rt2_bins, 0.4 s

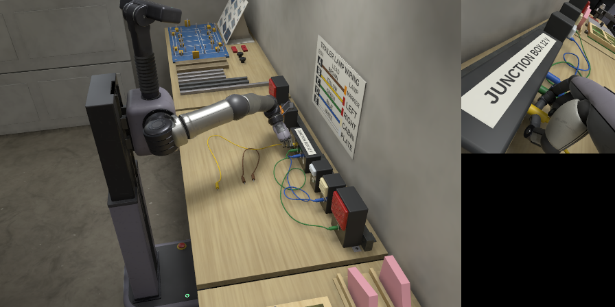R 577 41 851, 37 -2 -93, -4 -100 0, 0, tips 13 30 89, 15 48 91, 5 38 52, -9 37 47. Base. Camera 113 -1310 1845, 12 80 -59, 98 -18 -4

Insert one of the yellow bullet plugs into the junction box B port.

0 120 126 127 128 128 128 254 128 128 128 128 128 128 128 128 128 128 128 128 128 128 128
